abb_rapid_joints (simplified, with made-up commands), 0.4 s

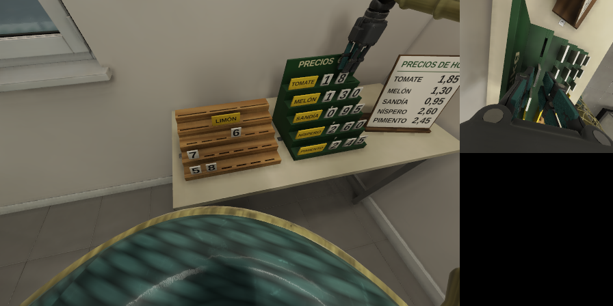R joints 116 31 67 70 -66 -89 -84, 907 -209 275, 0 0 -100, -87 -49 0, 20. Torso joints 542. Base. Head 18 53. Camera 121 22 602, 57 19 -80, 31 -95 0
MoveAbsJ [115.9,30.6,66.9,70.4,-66.4,-89.2,-84.4], v10, fine, tool0;
g_MoveTo 20.0;
Set_torso [541.8];
Set_base [0.0,0.0,0.0];
Set_head [18.0,53.0];

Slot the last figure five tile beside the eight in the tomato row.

MoveAbsJ [118.7,31.5,67.6,79.8,-65.2,-88.5,-76.5], v200, fine, tool0;
Set_head [18.1,52.9];
